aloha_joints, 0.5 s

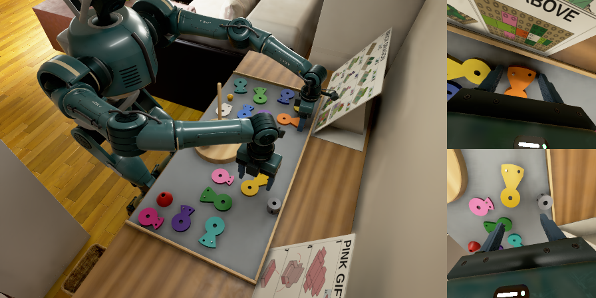R joints 101 20 -107 57 -75 86 -52, 600 -163 868, 0 -3 -100, 100 -5 0, 75. L joints 91 11 -122 27 -60 77 18, 648 230 767, 0 0 -100, 10 -99 0, 74. Torso joints 268. Base. Camera 714 -606 1564, -27 57 -78, 90 43 -1
[1.580, 0.200, -2.136, 0.472, -1.052, 1.336, 0.307, 0.67, 1.768, 0.341, -1.866, 0.994, -1.311, 1.499, -0.903, 0.68, 0.268, 0.000, 0.000, 0.000]

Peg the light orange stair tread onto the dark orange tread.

[1.569, 0.196, -2.136, 0.466, -1.054, 1.326, 0.305, 0.31, 1.767, 0.341, -1.866, 0.994, -1.311, 1.499, -0.903, 0.68, 0.268, 0.000, 0.000, 0.000]
